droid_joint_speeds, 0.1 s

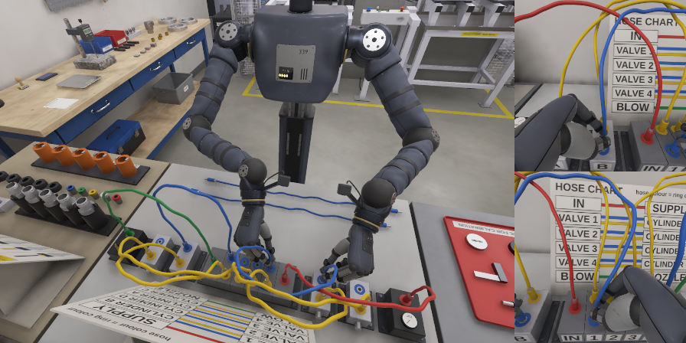R joints 51 14 -63 82 12 -59 93, 663 29 94, 26 49 -83, 94 -33 10, 0, tips 16 38 125, 17 54 126, 7 44 65, -10 41 58, -21 40 52. L joints 37 37 -42 89 34 -43 68, 665 168 93, 27 -57 -77, -95 -31 -10, 0, tips 16 -39 125, 17 -54 126, 6 -44 65, -10 -41 58, -21 -41 52. Torso joints 765. Base. Camera 940 94 674, -69 -20 -70, -24 97 -4

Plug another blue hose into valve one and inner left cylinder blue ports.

[-0.08, -0.02, -0.03, -0.05, -0.23, 0.12, 0.09, 1.00, 0.000, 0.000, 0.000, 0.000, 0.000, 0.000, 0.000, 0.000, 0.000, 0.000, 0.000, 0.000, 0.000, 0.000, 0.000, -0.07, -0.03, 0.00, -0.03, -0.17, 0.12, 0.02, 1.00, 0.000, 0.000, 0.000, 0.000, 0.000, 0.000, 0.000, 0.000, 0.000, 0.000, 0.000, 0.000, 0.000, 0.000, 0.000, -0.001, 0.000, 0.000, 0.00]
